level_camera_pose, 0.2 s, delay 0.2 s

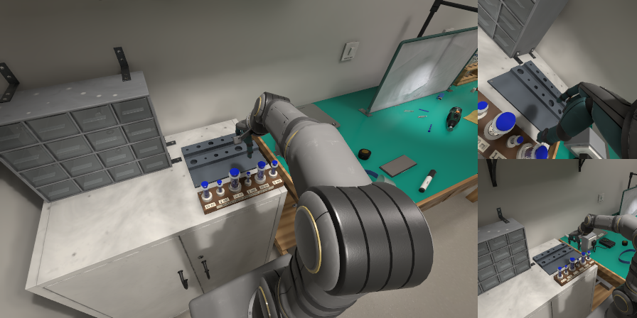R 16 447 485, 0 100 0, -40 0 92, 43, tips 13 2 105, 13 78 106, 5 36 62. Base. Head -24 46. Camera 603, 0 72 70, 100 0 0
R504612371500600500460500592043t500500500i500500500m500500500 B500500500 E500500

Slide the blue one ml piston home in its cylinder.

R503603374500600500460500592048t500496500i500503500
